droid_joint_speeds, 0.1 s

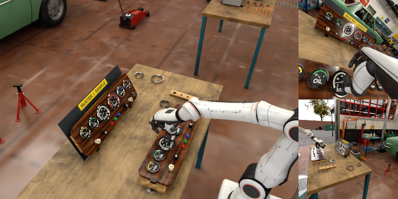R joints 14 -16 131 -17 30 5, 520 -110 87, 4 -2 -100, 94 -34 4, 18, tips 24 38 155, 24 95 156, 9 61 100, -14 58 87, -30 56 79. Torso joints 391. Base. Camera 210 843 1114, 29 -72 -62, -92 -40 3

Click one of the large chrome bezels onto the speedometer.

[-0.02, -0.13, 0.07, -0.01, 0.10, -0.02, 0.72, -0.006, -0.033, 0.062, -0.003, 0.020, 0.056, 0.000, 0.000, 0.000, 0.000, -0.011, 0.023, 0.000, 0.000, 0.000, 0.000, 0.000, 0.000, 0.00]
